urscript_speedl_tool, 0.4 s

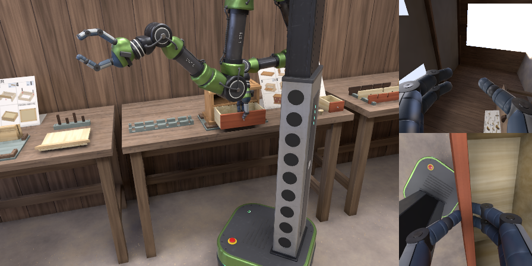R 190 589 1491, -3 99 16, -21 -16 96, 7, tips 0 -13 144, 12 12 146, -12 12 146. L -347 135 935, -86 -26 -44, -23 97 -12, 40, tips 0 29 145, 12 -28 147, -12 -28 147. Base. Camera 1489, -2 41 91, 100 5 0

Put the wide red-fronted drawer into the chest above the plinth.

speedl(in_tool([0.000, 0.061, 0.011, 0.00, 0.00, 0.00]), a=5) # right
rq_move(255) # right
set_thumb([0.000, 0.000, 0.000]) # right
set_index([0.000, 0.000, 0.000]) # right
set_middle([0.000, 0.000, 0.000]) # right
speedl(in_tool([0.000, 0.000, 0.000, 0.00, 0.00, 0.00]), a=5) # left
rq_move(174) # left
set_thumb([0.000, 0.000, 0.000]) # left
set_index([0.000, 0.000, 0.000]) # left
set_middle([0.000, 0.000, 0.000]) # left
set_base([0.000, 0.000, 0.000])
